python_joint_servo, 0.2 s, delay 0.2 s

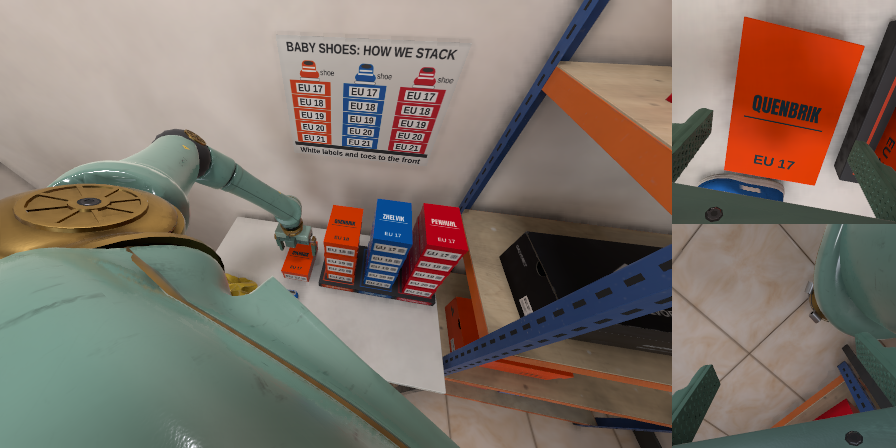R joints -10 19 -46 34 22 -14 35, 26 -310 561, 0 1 -100, 1 100 1, 110. L joints 64 63 -118 83 89 -42 -109, 334 447 823, 0 0 -100, 50 -87 1, 110. Torso joints 475. Base. Head 41 50. Camera 86 50 1507, 48 42 -77, 65 -76 0
right.servo_j([-0.174, 0.328, -0.802, 0.594, 0.392, -0.252, 0.605])
right.gripper.move(0.110)
left.servo_j([1.122, 1.094, -2.060, 1.457, 1.556, -0.739, -1.903])
left.gripper.move(0.110)
torso.move(0.475)
base.move(0.000, 0.000, 0.000)
head.move(0.714, 0.880)

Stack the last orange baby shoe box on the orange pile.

right.servo_j([-0.177, 0.330, -0.798, 0.602, 0.390, -0.256, 0.607])
left.servo_j([1.058, 1.018, -2.062, 1.342, 1.586, -0.667, -1.953])
